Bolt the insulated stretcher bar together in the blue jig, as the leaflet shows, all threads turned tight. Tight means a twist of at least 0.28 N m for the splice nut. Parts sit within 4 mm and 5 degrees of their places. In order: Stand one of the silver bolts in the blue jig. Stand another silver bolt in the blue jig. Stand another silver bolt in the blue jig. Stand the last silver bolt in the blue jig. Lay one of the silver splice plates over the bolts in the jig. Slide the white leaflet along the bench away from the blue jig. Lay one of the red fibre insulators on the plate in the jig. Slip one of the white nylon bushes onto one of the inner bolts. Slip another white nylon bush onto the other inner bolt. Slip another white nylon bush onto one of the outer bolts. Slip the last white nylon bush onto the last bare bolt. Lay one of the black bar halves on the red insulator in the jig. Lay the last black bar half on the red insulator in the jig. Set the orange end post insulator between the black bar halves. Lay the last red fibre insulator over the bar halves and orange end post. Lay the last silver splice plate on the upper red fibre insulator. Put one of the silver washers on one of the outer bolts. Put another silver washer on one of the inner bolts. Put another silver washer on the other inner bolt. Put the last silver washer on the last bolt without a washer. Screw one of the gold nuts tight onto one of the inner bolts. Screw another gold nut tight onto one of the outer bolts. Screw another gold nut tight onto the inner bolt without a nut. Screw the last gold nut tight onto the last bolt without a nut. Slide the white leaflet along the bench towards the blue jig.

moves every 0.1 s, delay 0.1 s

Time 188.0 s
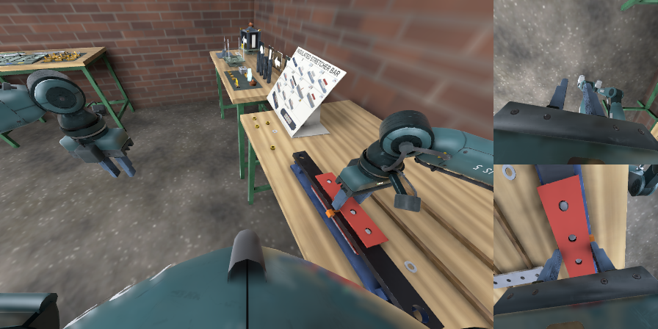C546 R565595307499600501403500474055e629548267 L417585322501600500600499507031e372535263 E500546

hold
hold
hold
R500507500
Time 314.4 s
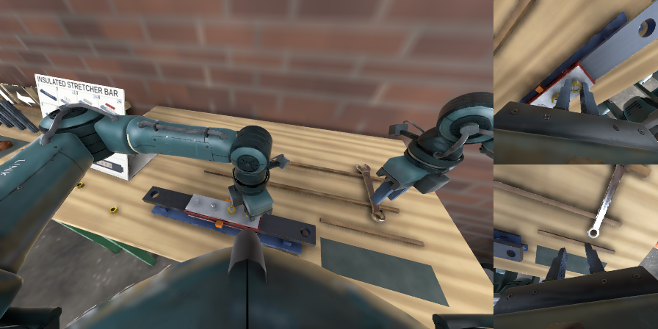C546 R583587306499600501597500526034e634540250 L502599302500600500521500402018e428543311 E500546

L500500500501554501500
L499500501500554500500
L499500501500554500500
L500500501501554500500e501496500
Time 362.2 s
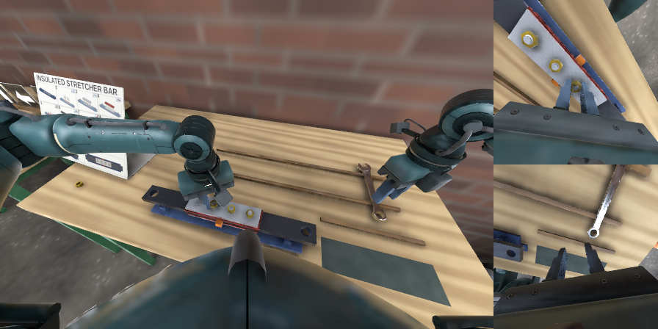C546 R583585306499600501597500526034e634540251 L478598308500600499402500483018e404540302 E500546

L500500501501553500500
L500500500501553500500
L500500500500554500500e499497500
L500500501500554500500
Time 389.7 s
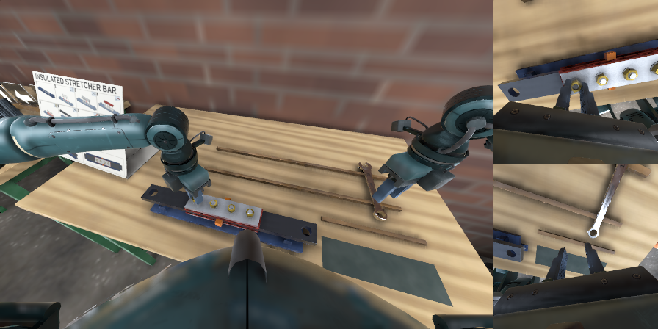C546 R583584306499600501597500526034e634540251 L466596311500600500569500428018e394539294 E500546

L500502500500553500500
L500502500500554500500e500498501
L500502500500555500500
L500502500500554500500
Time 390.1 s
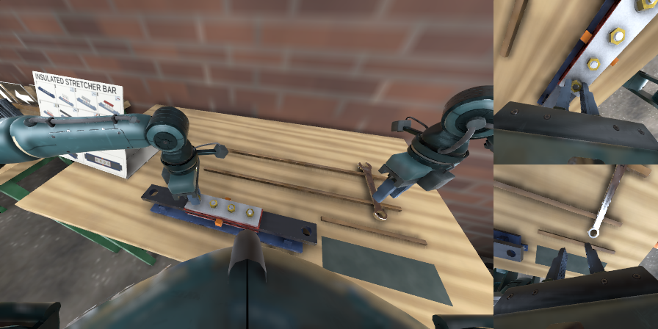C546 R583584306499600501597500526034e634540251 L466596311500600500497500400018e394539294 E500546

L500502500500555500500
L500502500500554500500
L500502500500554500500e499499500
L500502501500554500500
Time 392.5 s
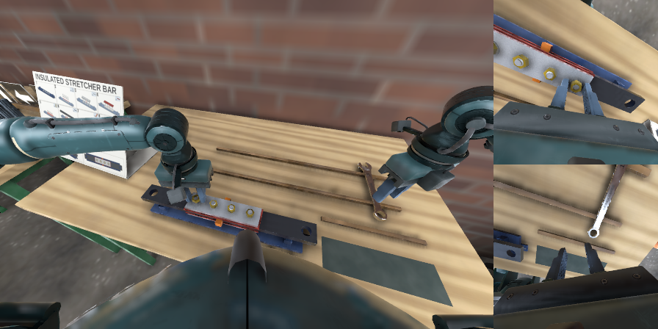C546 R583584306499600501597500526034e634540251 L466597311500600500402500482028e393539294 E500546

L500500500500447500500
L500500500500446500500e501498501
L500500500500447500500
L500500500500446500500
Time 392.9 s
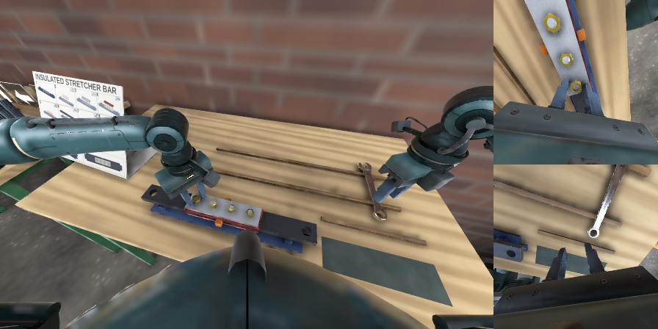C546 R583585306499600501597500526034e634540251 L466597311500600500444500417028e393539294 E500546

L500500500500446500500
L500500500500447500500e501499501
L500500500500446500500
L500500500500447500500
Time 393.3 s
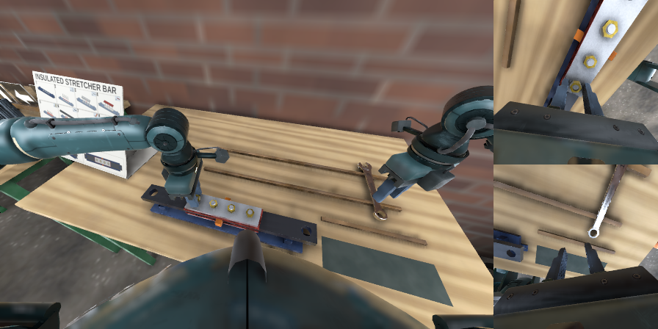C546 R583584306499600501597500526034e634540251 L466596311500600500521500402028e393539294 E500546

L500500500500446500500
L500500500500446500500e499499500
L500500500500446500500
L500500500500446500500
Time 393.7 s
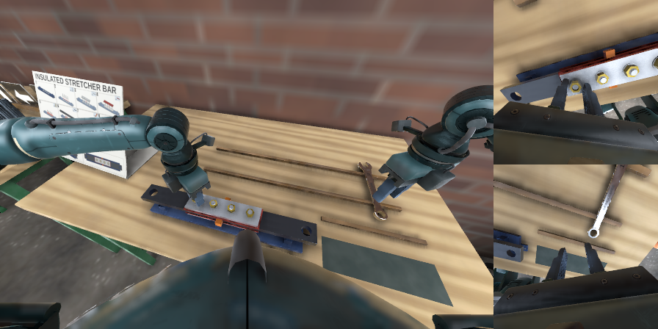C546 R583584306499600501597500526034e634540251 L466597311500600500585500447028e394539294 E500546

L500500500500446500500e499499500
L500500500500447499500
L500500500500447499500
L500501500500446500500
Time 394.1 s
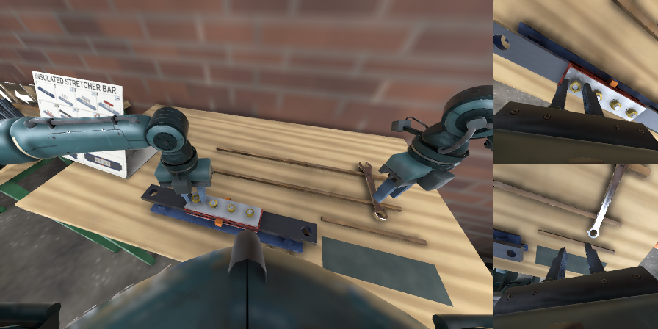C546 R583584306499600501597500526034e634540251 L466597311500600500597500525028e393540294 E500546

L500500500500446500500e499498500
L500500500500451500500
L500500500500469500500
L500500500500489500500
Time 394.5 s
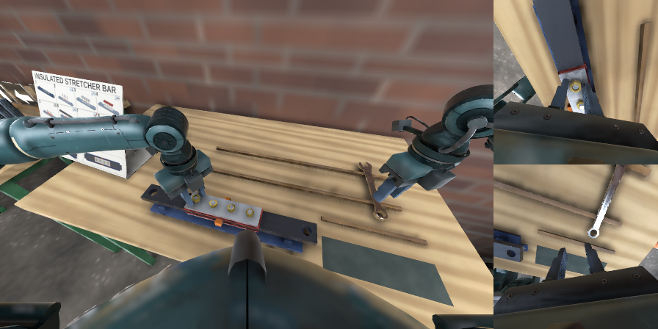C546 R583584306499600501597500526034e634539251 L466596311500600500561500579028e393539294 E500546

L500500500500498500500
L500500500500500500472
hold
hold
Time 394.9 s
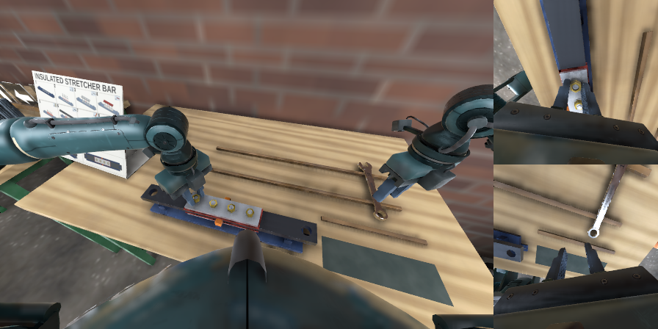C546 R583584306499600501597500526034e634540251 L466596311500600499559500581018e393539294 E500546

hold
hold
hold
L500500500500522500500
L500500500500545500500
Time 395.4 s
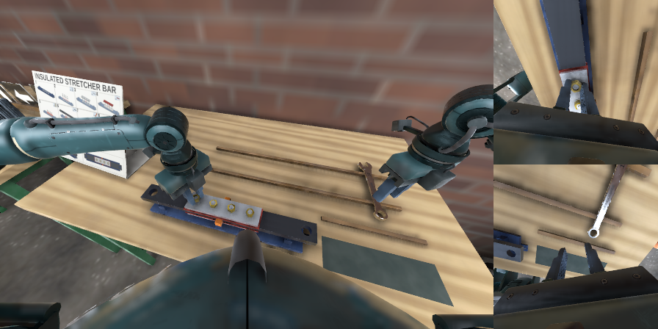C546 R583584306499600501597500526034e634540251 L466596311500600499576500565018e393540294 E500546

L500500500500553500500
L500500500500553500500e499496500
L500500500500553500500
L500500500500554500500
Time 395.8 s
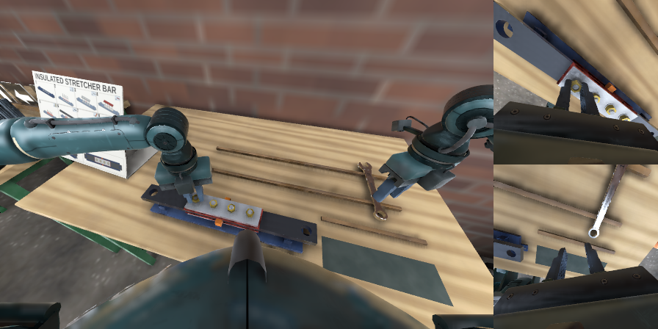C546 R583584306499600501597500526034e634540251 L466597311500600499600500490018e393539294 E500546

L500500501500553500500
L500500501500553500500
L501500500500553500500
L501500500500554500500e500497501
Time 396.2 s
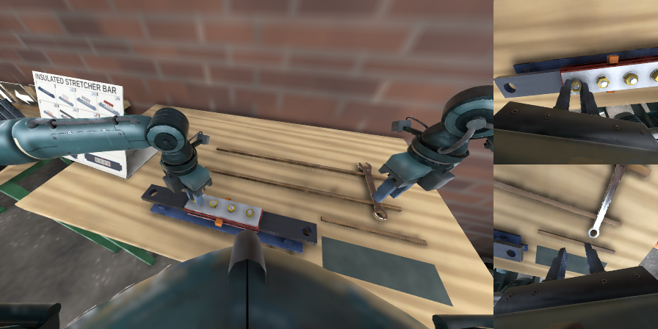C546 R583584306499600501597500526034e634540251 L466597311500600499570499429018e394540294 E500546

L500500500500554500500
L500500500500554499500
L500500500500553499500
L501500500500553500500e500498501
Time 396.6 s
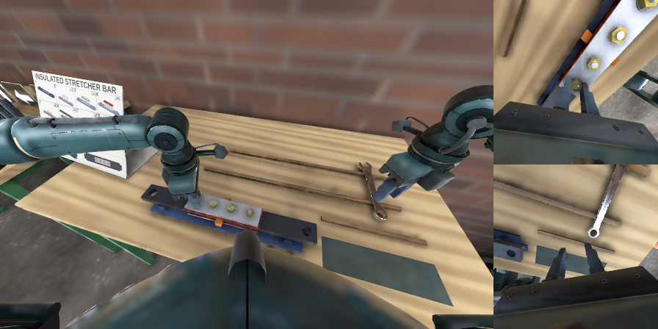C546 R583584306499600501597500526034e634540251 L466597311500600499496499400018e394539294 E500546

L501500500501553500500
L501500500500554500500
L500500500500554499500
L500500500500554499500e499498499
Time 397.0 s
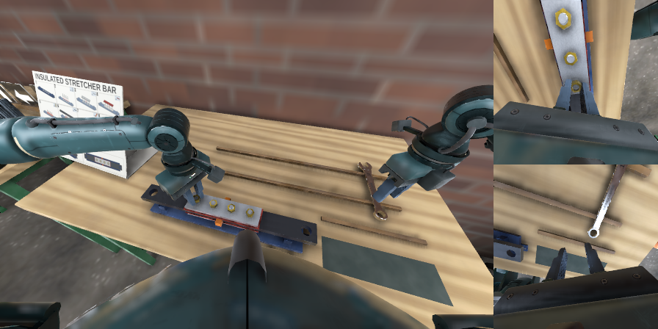C546 R583584306499600501597500526034e634540251 L466597311500600500426499433018e394539294 E500546

L500500500500555500500
L501500500500554500500
L501500500500553500500
L500500500500553500500e500499501
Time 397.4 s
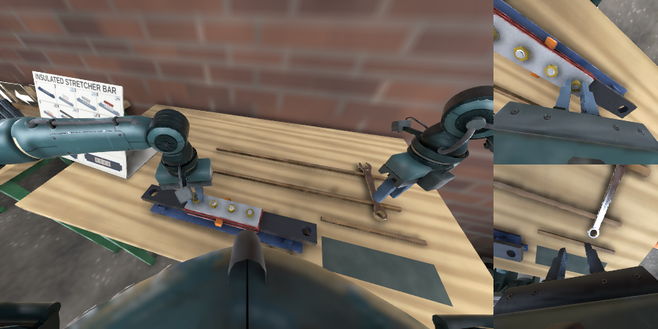C546 R583584306499600501597500526034e634540251 L466597311499600500400499508018e394539294 E500546

L500500500500553499500
L500500500500554499500
L501500500500554500500e500499501
L501500500500550500510
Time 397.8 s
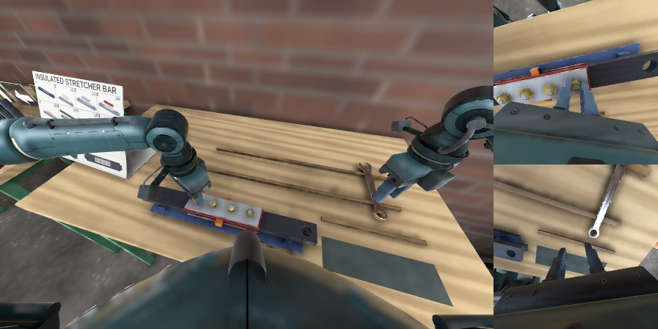C546 R583584306499600501597500526034e634540251 L466597311500600500436500577018e394539294 E500546

L500500500500531500500
L500500500500511500500
hold
L500500500500496500500
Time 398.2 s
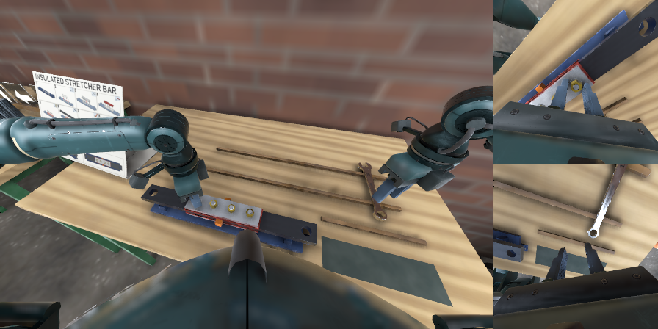C546 R583584306499600501597500526034e634540251 L466597311500600500460500592028e393539294 E500546

L500500500500477500500
L500500500500458500500e500499501
L500500501500449500500
L500500501500446500500
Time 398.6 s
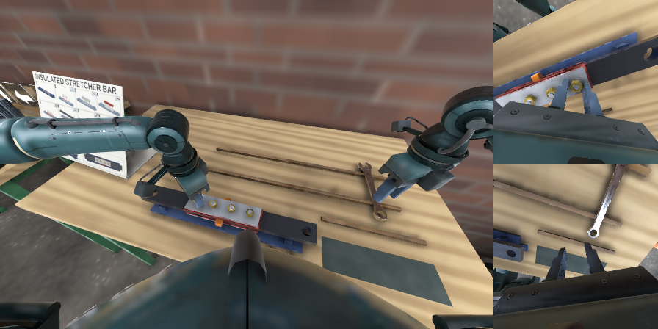C546 R583585306499600501597500526034e634540251 L466597311500600500420500560028e394539294 E500546

L500500500500446499500e499500500
L500500500500447500500
L499500500500447500500
L500500500500446500500e500500501
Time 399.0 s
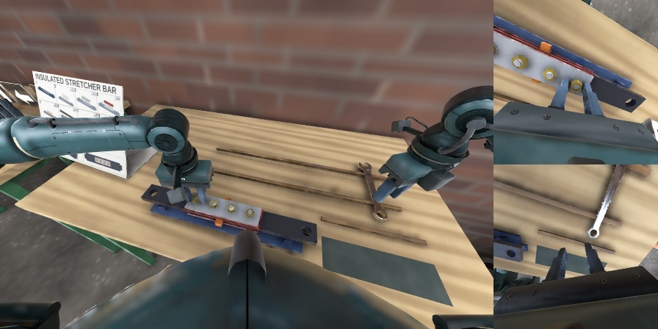C546 R583584306499600501597500526034e634540251 L466597311500600500401500483028e393539294 E500546

L500500499500446500500
L500500500500447500500
L500500500500447500500e500499501
L500500500500447500500
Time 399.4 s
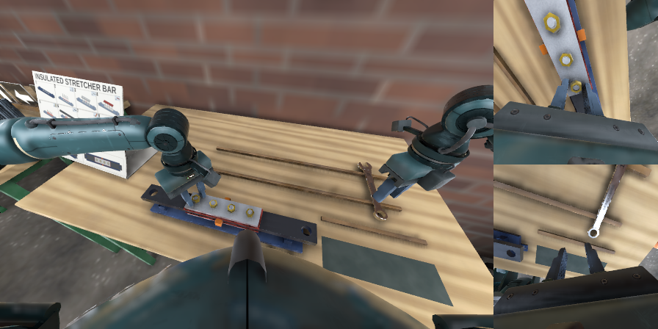C546 R583584306499600501597500526034e634540251 L466597311500600500453500412028e394539294 E500546

L500500500500446500500
L500500500500447500500
L500500500500446500500e499499500
L500500500500446500500
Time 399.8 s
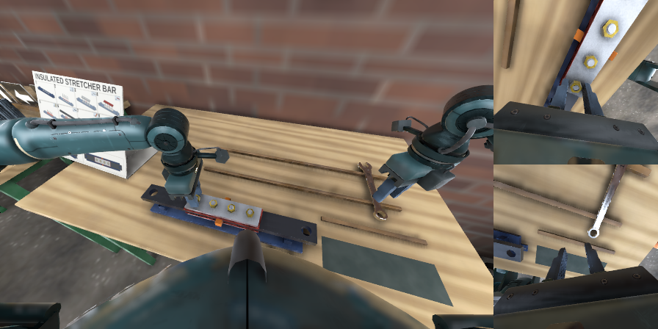C546 R583584306499600501597500526034e634540251 L466597311500600500521500402028e394539294 E500546

L500500500500446500500
L500500500500447500500
L500500500500446500500e500500500
L500500500500446500500
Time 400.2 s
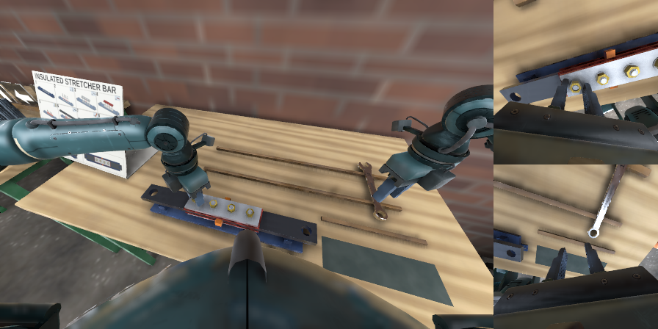C546 R583584306499600501597500526034e634540251 L466597311500600499585500448028e394540294 E500546

L500500500500447500500
L500500500500446500500e499498500
L500500500500446500500
L500500500500447500500
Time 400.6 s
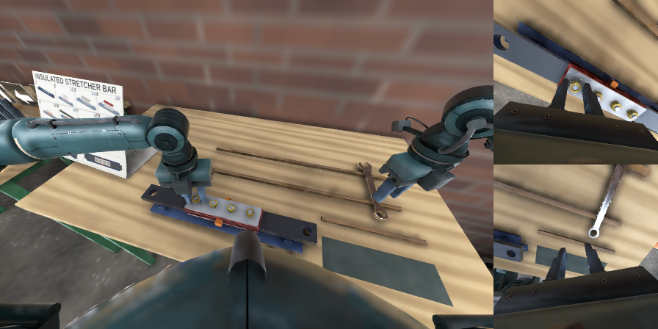C546 R583584306499600501597500526034e634540251 L466597311500600499594500534028e393539294 E500546

L500500500500446500500
L500500500500449500500
L500500500500468500500
hold
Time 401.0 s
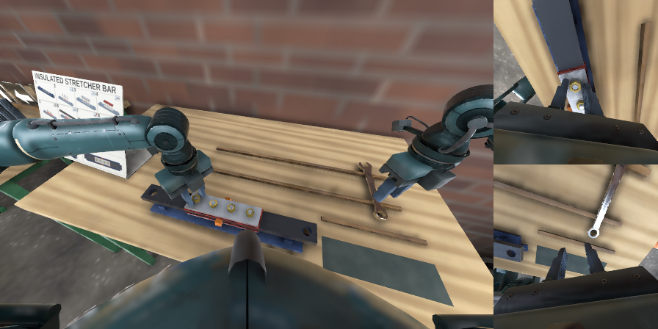C546 R583584306499600501597500526034e634540251 L466597311500600499560501580028e393540294 E500546

hold
L500500500500500500472
hold
hold
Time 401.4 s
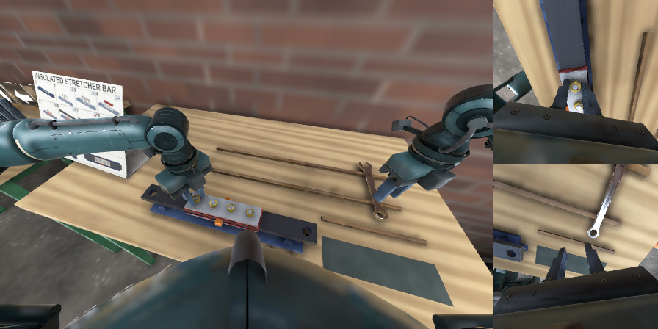C546 R583584306499600501597500526034e634540251 L466597311500600499559501581019e393541294 E500546

hold
hold
hold
L500500500500523500500e499495500
L500500500500545500500
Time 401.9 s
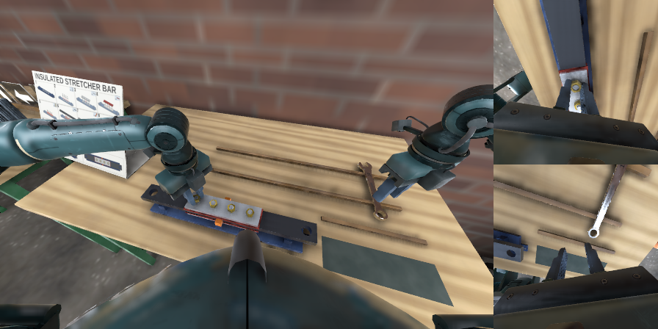C546 R583584306499600501597500526034e634540251 L466597311500600499576501565018e393540294 E500546

L500500500500552500500
L500500500500553500500
L500500500500554500500
L500500500500554500500e499497500
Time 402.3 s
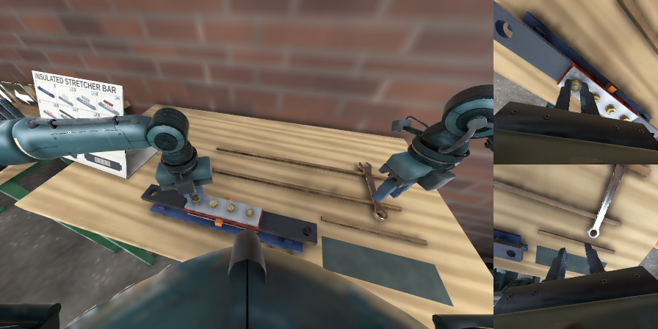C546 R583584306499600501597500526034e634540251 L466597311500600499600500501018e394540294 E500546

L500500500500554500500
L500500500500554500500
L500500500500553500500
L500500500500554500500
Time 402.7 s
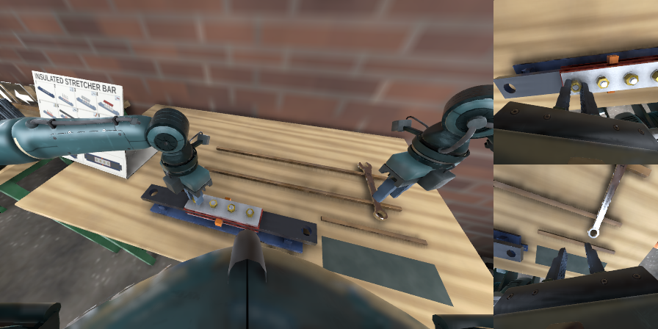C546 R583584306499600501597500526034e634540251 L466597311500600499570500428018e394540294 E500546

L500500500500553500500e499497500
L500500501500553500500
L500500501500554500500
L500500501500554500500
